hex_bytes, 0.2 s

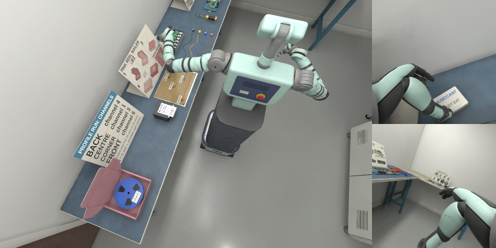R 696 1024 982, -31 82 48, 32 -38 87, 81, tips 13 -29 91, 18 107 92, 4 108 94. L -224 1119 1130, 1 91 41, 100 2 -8, 46, tips 13 1 104, 13 -79 106, 5 -37 62. Base. Camera 1175, 0 94 34, 100 0 0

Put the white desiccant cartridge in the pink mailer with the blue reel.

8008008008008008000008008008008008008008008008007E98018628157FB7CC6C9800800800800800800800800800800800800
